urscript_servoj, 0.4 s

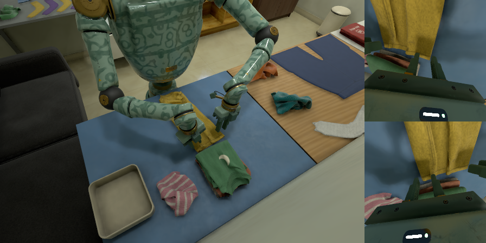R joints 42 14 -50 86 71 -102 69, 488 -48 54, 14 23 -96, -18 96 20, 30. L joints 65 32 -88 95 79 -75 93, 473 96 53, 18 -20 -96, -5 98 -21, 30. Torso joints 382. Base. Camera 774 -272 746, -49 27 -83, 45 89 2
servoj([0.7294, 0.2443, -0.8727, 1.4947, 1.2443, -1.7862, 1.2130]) # right
rq_move(185) # right
servoj([1.1341, 0.5567, -1.5367, 1.6608, 1.3730, -1.3105, 1.6145]) # left
rq_move(185) # left
set_torso([0.382])
set_base([0.000, 0.000, 0.0000])

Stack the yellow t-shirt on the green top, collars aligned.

servoj([0.7328, 0.2266, -0.8893, 1.4704, 1.2124, -1.7874, 1.2263]) # right
servoj([1.1344, 0.5348, -1.5486, 1.6392, 1.3629, -1.3337, 1.6427]) # left
set_base([0.000, 0.000, -0.0001])
